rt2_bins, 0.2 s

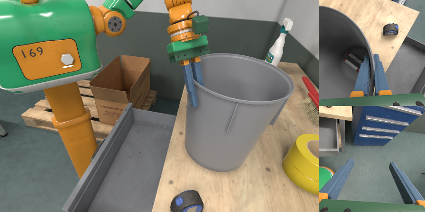R 270 -269 1201, 65 15 -75, 52 -81 29, 80. L 388 265 1121, 47 1 -88, -18 -98 -10, 8. Camera 634 4 1372, -67 42 -61, 52 85 2

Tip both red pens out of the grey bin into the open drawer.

0 128 128 128 128 128 128 0 128 128 128 128 128 128 255
